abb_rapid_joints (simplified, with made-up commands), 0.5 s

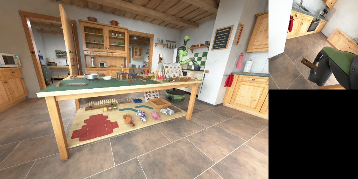R joints -3 -4 119 -81 -4, 446 -131 933, -4 2 -100, 100 6 -4, 5, tips 18 32 107, 18 59 108, 6 45 63, -10 43 56. Torso joints 836. Base. Camera 1255 -2499 988, -76 59 -27, 60 80 2
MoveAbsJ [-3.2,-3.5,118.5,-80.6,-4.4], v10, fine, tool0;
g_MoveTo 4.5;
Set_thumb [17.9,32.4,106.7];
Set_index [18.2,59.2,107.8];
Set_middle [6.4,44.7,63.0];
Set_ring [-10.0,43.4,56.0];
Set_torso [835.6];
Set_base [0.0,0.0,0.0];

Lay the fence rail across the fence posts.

MoveAbsJ [-3.4,-3.5,118.7,-80.6,-4.3], v150, fine, tool0;
g_MoveTo 0.0;
Set_thumb [17.5,37.5,104.5];
Set_index [20.1,51.4,103.3];
Set_middle [6.4,44.8,62.9];
Set_ring [-10.0,43.5,56.0];
Set_base [-64.9,-2.9,5.1];
